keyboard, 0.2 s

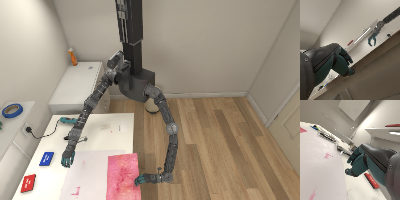R -573 1196 572, -9 86 -50, -15 -51 -85, 20, tips 15 29 124, 21 64 125, 4 64 125, -12 65 122. L -87 1289 483, -85 45 -26, 45 89 6, 20, tips 15 -29 125, 21 -64 126, 4 -64 126, -12 -65 122. Base. Camera 1290, 0 69 72, 100 0 0

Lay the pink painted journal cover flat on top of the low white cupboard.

L> x10 thumb 0 -5 0 index 0 6 0 middle 0 4 0 ring 0 3 0
